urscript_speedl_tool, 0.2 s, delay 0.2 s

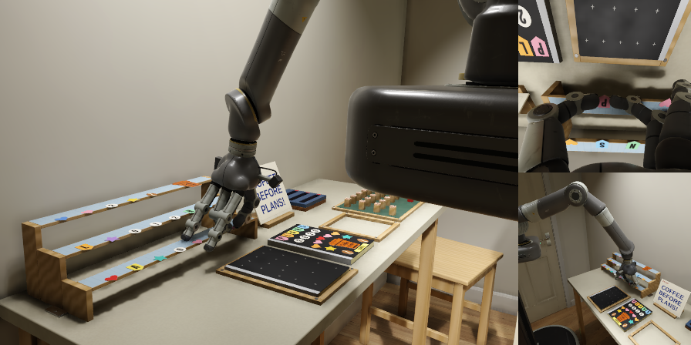R -54 343 1016, -12 99 8, -55 0 -83, 15, tips 0 -20 157, 30 117 164, 0 18 159, -30 118 163. Base. Camera 399, 0 21 98, 100 -2 0

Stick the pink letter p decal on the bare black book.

speedl(in_tool([-0.006, 0.002, -0.012, 0.00, 0.00, 0.00]), a=5)
rq_move(255)
set_thumb([0.000, 0.005, 0.000])
set_index([0.000, -0.025, 0.013])
set_middle([0.000, 0.000, 0.000])
set_ring([0.000, -0.011, 0.009])
set_base([0.000, 0.000, 0.00])
